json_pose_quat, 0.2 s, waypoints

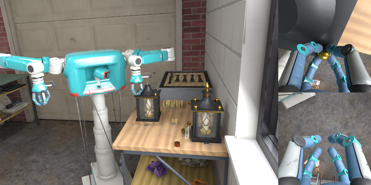R 317 -377 225, 0 0 -100, 40 -92 0, 22, tips 0 -18 123, 18 0 124, 0 18 124, -17 0 123. L 376 201 209, 0 0 -100, 88 47 0, 15, tips 0 13 123, 14 0 122, 0 -16 122, -14 0 122. Base. Camera 1685 -244 645, -90 32 -30, 35 94 -6
{"right": {"position": [0.317, -0.377, 0.225], "rotation": [0.002, -0.979, -0.202, 0.000], "gripper": 0.022, "thumb": [0.000, -0.018, 0.123], "index": [0.018, 0.000, 0.124], "middle": [0.000, 0.018, 0.124], "ring": [-0.017, 0.000, 0.123]}, "left": {"position": [0.376, 0.201, 0.209], "rotation": [0.001, -0.513, -0.858, 0.000], "gripper": 0.015, "thumb": [0.000, 0.013, 0.123], "index": [0.014, 0.000, 0.122], "middle": [0.000, -0.016, 0.122], "ring": [-0.014, 0.000, 0.122]}, "base": [0.000, 0.000, 0.000]}

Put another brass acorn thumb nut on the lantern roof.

{"right": {"position": [0.317, -0.377, 0.226], "ring": [-0.018, 0.000, 0.123]}, "left": {"position": [0.375, 0.202, 0.208], "rotation": [0.001, -0.709, -0.705, -0.001], "gripper": 0.000, "thumb": [0.000, -0.008, 0.110], "index": [-0.015, -0.001, 0.102], "middle": [0.000, 0.015, 0.100], "ring": [0.013, -0.001, 0.104]}}
